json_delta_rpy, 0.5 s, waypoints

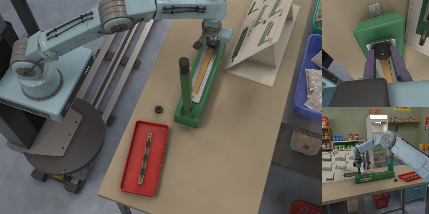R 647 307 88, 0 1 -100, 100 -3 0, 26. Base. Camera 823 -599 1329, -18 42 -89, 94 34 -3

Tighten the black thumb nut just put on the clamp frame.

{"arm": {"position": {"x": 7.3, "y": 11.6, "z": -0.1}, "rotation": {"roll": -0.2, "pitch": 0.4, "yaw": -61.9}, "grip": 0.30}, "base": {"forward": 0.0, "left": 0.1, "turn_left": 0.0}}
